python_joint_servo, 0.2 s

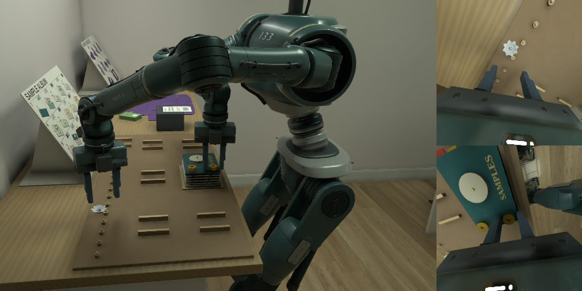R joints 77 4 -101 118 -107 86 32, 242 46 72, 0 0 -100, -99 11 0, 33. L joints 99 32 -122 81 103 -64 -27, 529 198 74, 0 0 -100, -95 -32 0, 50. Torso joints 403. Base. Camera 414 1057 527, -17 -92 -36, -99 17 3
right.servo_j([1.350, 0.077, -1.755, 2.059, -1.863, 1.499, 0.555])
right.gripper.move(0.033)
left.servo_j([1.722, 0.550, -2.132, 1.420, 1.793, -1.116, -0.464])
left.gripper.move(0.050)
torso.move(0.403)
base.move(0.000, 0.000, 0.000)

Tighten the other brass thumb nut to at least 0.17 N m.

right.servo_j([1.399, 0.069, -1.789, 2.056, -1.833, 1.448, 0.067])
